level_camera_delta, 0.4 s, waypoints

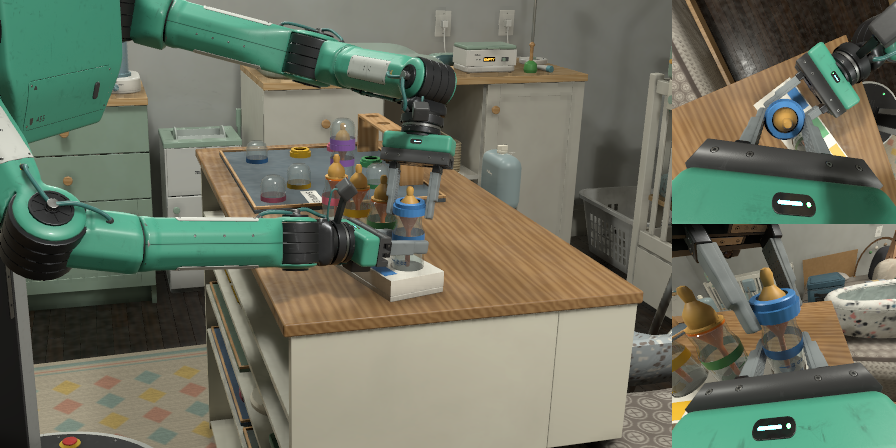R 126 468 1402, 87 14 47, 47 0 -88, 49. L 124 414 1404, -13 93 -35, -95 -1 32, 52. Base. Camera 1385, 0 30 95, 100 -1 0

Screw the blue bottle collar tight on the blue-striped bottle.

R500500500500500500490 L500505500500500500490 B500500500
